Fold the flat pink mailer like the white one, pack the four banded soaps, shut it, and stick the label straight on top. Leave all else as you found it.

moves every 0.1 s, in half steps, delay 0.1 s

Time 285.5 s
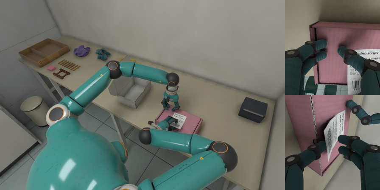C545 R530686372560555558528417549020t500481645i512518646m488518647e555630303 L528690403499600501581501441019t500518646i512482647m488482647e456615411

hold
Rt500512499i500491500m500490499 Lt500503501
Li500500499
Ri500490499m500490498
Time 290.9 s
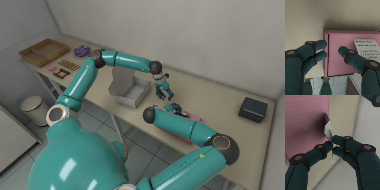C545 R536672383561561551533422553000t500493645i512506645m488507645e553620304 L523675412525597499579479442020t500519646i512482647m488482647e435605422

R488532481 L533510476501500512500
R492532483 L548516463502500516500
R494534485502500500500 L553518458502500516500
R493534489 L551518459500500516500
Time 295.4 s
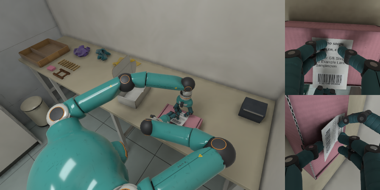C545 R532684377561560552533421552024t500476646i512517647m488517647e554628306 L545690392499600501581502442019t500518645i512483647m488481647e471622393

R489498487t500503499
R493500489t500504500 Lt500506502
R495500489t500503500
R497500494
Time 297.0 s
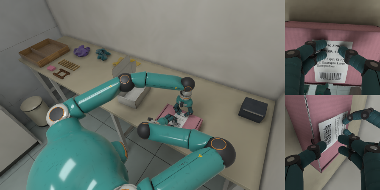C545 R529683372561560551533421552020t500481646i512518647m488518646e554628306 L545690393499600501581502442020t500519646i512482647m488482647e471622393

R536448448493500505500 L488488479502500498500
R558444448487500509500 L476494463504500498500t500497499e482464516
R572442448485498508500 L472504463504500500500t500495498e485468510
R576444450483498508500 L477512469t500495498
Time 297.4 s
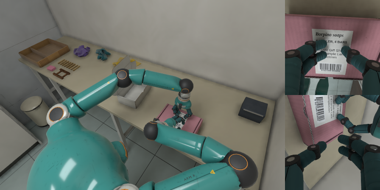C545 R538671360558566548537426557020t500481646i512518647m488518646e558618290 L541688388500600503581502442024t500523647i512482647m488482647e469617396

R572448454483500510500 L488518483t500497499
R563454461487500509500 L496520496
R539472478493500505500 L500514500
hold
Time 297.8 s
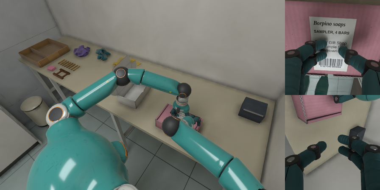C545 R551661350553574542541435564020t500481646i512518647m488518646e558610264 L539690384500600504581502442020t500519645i512482647m488482647e467615397

hold
R500502502 L498510502502500502500
L498498502
L496488500
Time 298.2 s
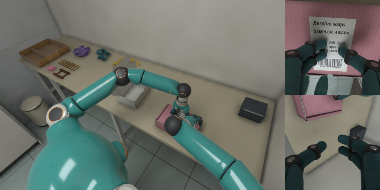C545 R552661350552575541541436564020t500481646i512518647m488518646e558609262 L539690384500600504581502442020t500519645i512482647m488482647e467615397

L486488482
L476494465
L476504463
L481510470
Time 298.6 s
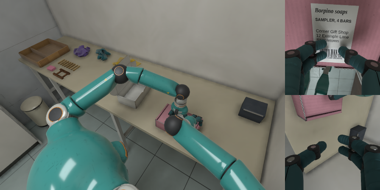C545 R552660350552575541541435564020t500481646i512518647m488518646e558609262 L535688380500600504581503442020t500519645i512482647m488482647e466612398

L490516483
L496518496
L500514500
hold
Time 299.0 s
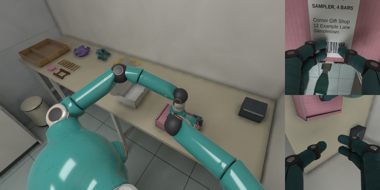C545 R552660350552575541541435564020t500481646i512518647m488518646e558609262 L534691376500600504581502442019t500518645i512482647m488482647e465612398

L498512502
hold
R502500500 L498512502500500502500
Lt500502501m500499500
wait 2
L498498500t500512501i500491499m500490500
L500486500500500500500t500517501i500486499m500485500
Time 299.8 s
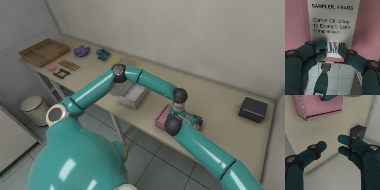C545 R552661350552575541541436564020t500481646i512518647m488518646e558609262 L534691376500600504582502442020t500519645i512482647m488482646e465612398

L502484500t500516501i500489500m500490500
Lt500504500i500495501m500496500
Lt500498500
Li500501500
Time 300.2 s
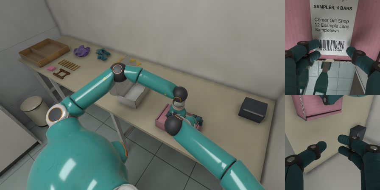C545 R552660350552575541541435564020t500481646i512518647m488518646e558609262 L534688376501600504582502442046t500533646i512470647m488470647e465611399

L498508500
L496516500500502502500
L498520502
L500518502
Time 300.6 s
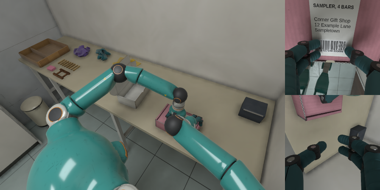C545 R552660350552575541541435564020t500481646i512518647m488518646e558609262 L533690376500600504581502441043t500531646i512471647m488470647e465611399

L500514502
hold
hold
L498510502m500501500
L498500502
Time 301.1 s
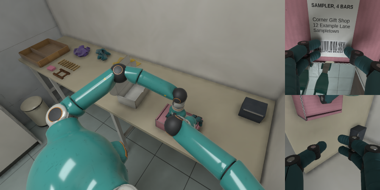C545 R552661350552575541541436564020t500481646i512518647m488518646e558609262 L533691376501600503581501441042t500530645i512471647m488470647e465612399

L499488506
L512486519
L524490535
L524502535
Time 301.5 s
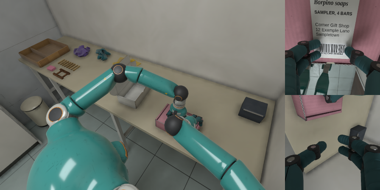C545 R552660350552575541541435564020t500481646i512518647m488518646e558609262 L535688379500600504581502441043t500531646i512471647m488471647e465612399

L519508528
L510516515
L504520504
L500514500
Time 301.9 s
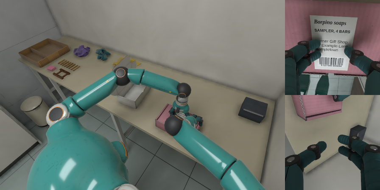C545 R552660350552575541541435564020t500481646i512518647m488518646e558609262 L539690384500600503581502441042t500530645i512471647m488471647e467616398

Lt500501500
hold
L498510502
L498498502
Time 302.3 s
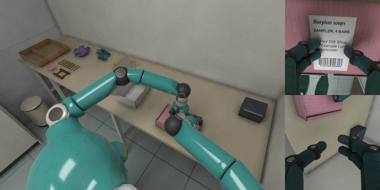C545 R552661350552575541541436564020t500481646i512518647m488518646e558609262 L539690384501600503581501441041t500529645i512471646m488471646e467616398

L500488504t500502501
L512484519t500501501
L524490533
L524502535t500499500
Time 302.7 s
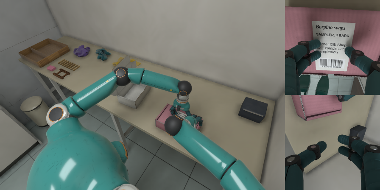C545 R552660350552575541541435564020t500481646i512518647m488518646e558609262 L541688387500600504581502441043t500531646i512471646m488471646e467616397

L519510528
L508516515
L502518504
L500514500
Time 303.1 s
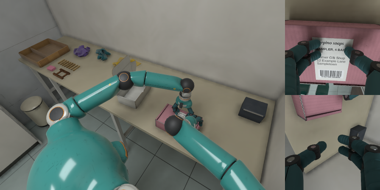C545 R552660350552575541541435564020t500481646i512518647m488518646e558609262 L544690391500600503581502441042t500530645i512471646m488471646e470620395

hold
hold
L498510502
L498498502t500502501
L496482502
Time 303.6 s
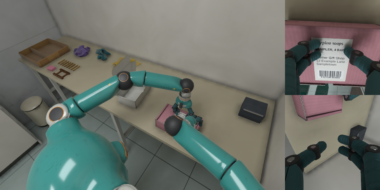C545 R552661350552575541541436564020t500481646i512518647m488518646e558609262 L544690391501600503581501441041t500529645i512471646m488471646e470620395

L485458504502498498500
L473442505502498496500
L479460506t500499500
L492486501
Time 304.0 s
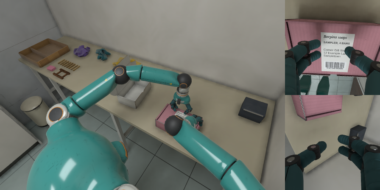C545 R552660350552575541541435564020t500481646i512518647m488518646e558609262 L540681393502600505582501442043t500531646i512471646m488471646e466614398

hold
hold
hold
hold
Rt500492500i500509500m500508500 L465478510503500494500t500506499i500493500m500493500e458460533
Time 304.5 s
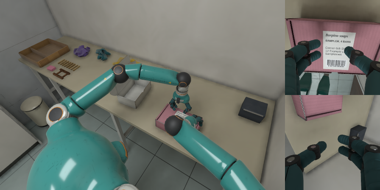C545 R552661350552575541541436564020t500481646i512518647m488518646e558609262 L540680393502600504582501442042t500530646i512471646m488471646e465613399

Rt500484500i500517500m500517500e498494502 L429454520504500486500e414426563
Rt500484500i500516500m500516500 L409440524502500484500t500505500
Ri500511500 L407442522502500486500i500498500
L413450518501500488500
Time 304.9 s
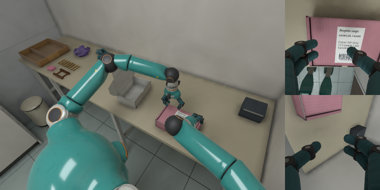C545 R552660350553574541541435564046t500468646i512531647m488531647e558608262 L528672396510599507581495442053t500536645i512465646m488465646e450600410

L424452516503500488500
R500500500 L453470509
L481490504500500498500
hold
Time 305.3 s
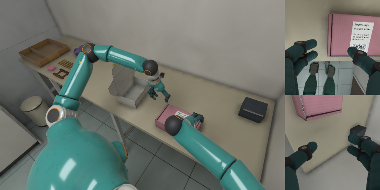C545 R552660350552575541541435564055t500463646i512535647m488535647e558609262 L513662400519598509581489442055t500536646i512465646m488465646e431593418

hold
hold
L500500500
hold
R498500498
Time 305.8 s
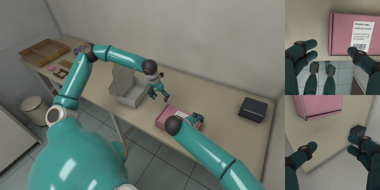C545 R552660350552575541541435564055t500463646i512535647m488535647e558609262 L512662400519598508581489442055t500536646i512465646m488465646e431593418

hold
hold
hold
hold
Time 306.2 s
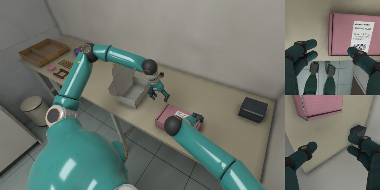C545 R552660350552575541541435564055t500463646i512535647m488535647e558609262 L512662400519598508581489442055t500536646i512465646m488465646e431593418

hold
hold
hold
hold
